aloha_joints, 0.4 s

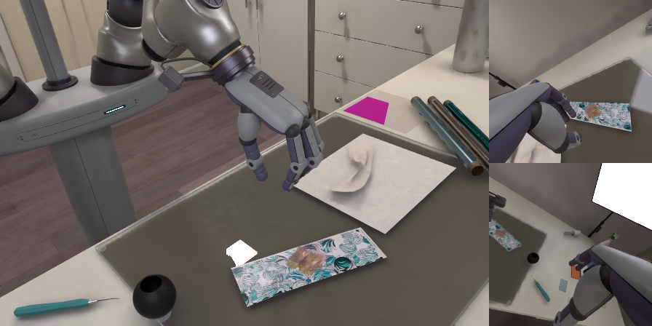R joints -17 21 111 -65 34 69, 565 -186 264, 0 0 -100, 99 -12 0, 106, tips 16 -12 136, 28 115 137, 5 116 138, -18 116 134. L joints -15 55 80 -73 43 92, 710 140 123, 0 -1 -100, -89 -45 0, 28, tips 17 -29 137, 24 -73 138, 5 -74 137, -14 -74 134. Camera 1111 -147 474, -72 42 -55, 55 83 -8
[-0.265, 0.956, 1.390, -1.267, 0.747, 1.598, 0.26, 0.017, -0.029, 0.137, 0.024, -0.073, 0.138, 0.005, -0.074, 0.137, -0.014, -0.074, 0.134, -0.303, 0.361, 1.932, -1.132, 0.590, 1.207, 1.00, 0.016, -0.012, 0.136, 0.028, 0.115, 0.137, 0.005, 0.116, 0.138, -0.018, 0.116, 0.134]

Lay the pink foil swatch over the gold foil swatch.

[-0.277, 0.863, 1.540, -1.313, 0.751, 1.695, 0.26, 0.017, -0.030, 0.137, 0.024, -0.074, 0.137, 0.005, -0.074, 0.137, -0.013, -0.073, 0.133, -0.303, 0.361, 1.933, -1.135, 0.590, 1.209, 1.00, 0.016, -0.012, 0.136, 0.028, 0.115, 0.137, 0.006, 0.116, 0.138, -0.018, 0.116, 0.134]
